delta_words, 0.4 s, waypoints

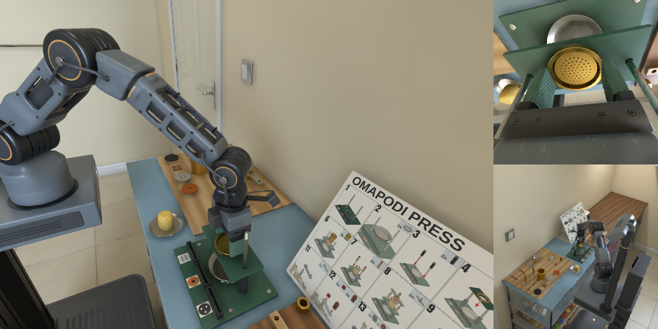R -17 447 439, 1 100 0, 47 0 -88, 68. Base. Camera 557, 2 49 87, 100 -5 0

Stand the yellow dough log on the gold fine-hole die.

R left 1 up 67 away 1 B500500500
